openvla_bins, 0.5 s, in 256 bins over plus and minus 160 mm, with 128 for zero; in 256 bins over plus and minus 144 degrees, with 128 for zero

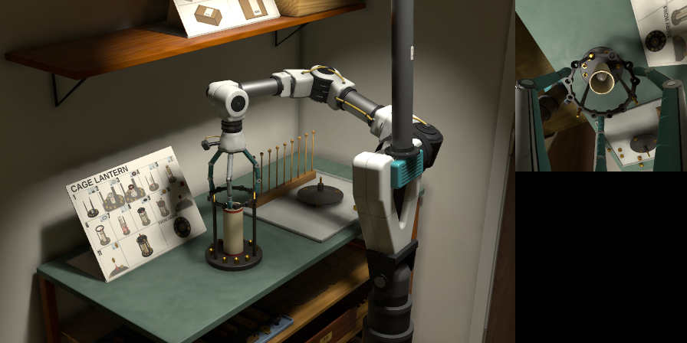R -73 69 2162, 0 92 38, 9 -38 92, 133, tips 0 -71 200, 63 37 200, -64 37 200. Base. Camera 1108, 0 -92 -38

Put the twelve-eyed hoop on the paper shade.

128 130 128 128 128 128 201 128 118 127 140 136 127 116 135 127 128 128 128
